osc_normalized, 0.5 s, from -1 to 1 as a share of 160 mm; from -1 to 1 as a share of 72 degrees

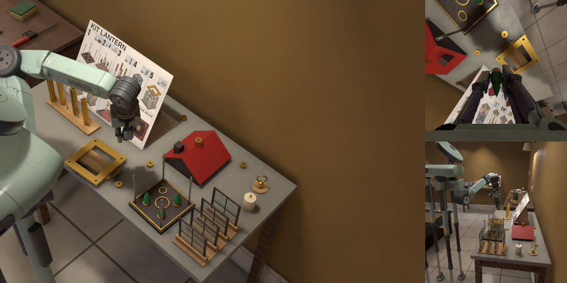R 560 -64 217, 17 18 -97, -70 72 1, 24. Base. Camera -303 -812 1504, 59 30 -75, 54 -84 8

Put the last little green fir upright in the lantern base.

[0.023, -0.739, -0.190, -0.001, 0.003, -0.117, 0.63, 0.000, 0.000, 0.000]
